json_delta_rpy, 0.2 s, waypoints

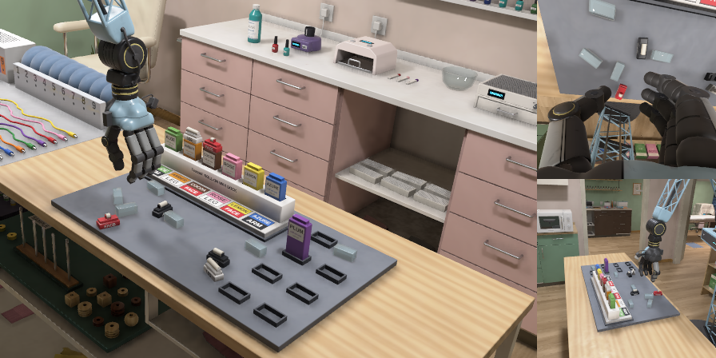R 544 262 998, 3 -4 -100, 46 -89 5, 51, tips 0 -38 176, 30 37 178, 0 36 178, -30 36 178. Camera 172 -1129 1692, 43 79 -44, 89 -44 8

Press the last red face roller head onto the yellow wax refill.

{"arm": {"position": {"x": -25.0, "y": -7.8, "z": -15.2}, "rotation": {"roll": 0.1, "pitch": 0.6, "yaw": -9.6}, "thumb": {"thumb_x": 0.0, "thumb_y": -0.3, "thumb_z": 0.0}, "index": {"index_x": 0.0, "index_y": 0.1, "index_z": -0.1}, "middle": {"middle_x": 0.0, "middle_y": 0.1, "middle_z": -0.1}, "ring": {"ring_x": 0.0, "ring_y": 0.5, "ring_z": -0.1}}}
